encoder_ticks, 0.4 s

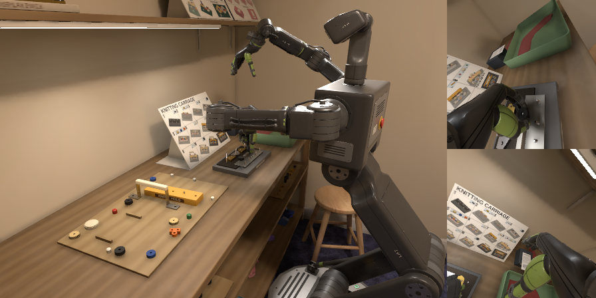R joints 113 35 -78 82 -102 93 -135, 563 -178 385, 0 0 -100, 100 0 0, 96, tips 15 -12 123, 21 106 124, 4 106 125, -13 107 122, -28 104 102. L joints 87 15 -102 98 58 -50 48, 459 -90 52, 0 1 -100, -66 75 0, 20, tips 16 -30 124, 23 -64 125, 6 -65 125, -10 -40 58, -21 -41 53. Torso joints 373. Base. Camera -220 1031 574, 56 -74 -37, -80 -59 -1
3338,2451,1165,2985,891,3103,517,96,15,-12,123,21,106,124,4,106,125,-13,107,122,-28,104,102,3037,2216,893,3167,2708,1475,2591,20,16,-30,124,23,-64,125,6,-65,125,-10,-40,58,-21,-41,53,373,0,0,2048

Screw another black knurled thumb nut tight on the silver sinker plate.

3338,2450,1165,2984,892,3104,517,96,15,-12,123,21,106,124,4,106,125,-13,107,122,-28,104,102,3035,2222,894,3167,2711,1485,2583,22,16,-27,124,24,-66,125,6,-67,125,-9,-40,57,-21,-41,52,372,0,0,2048
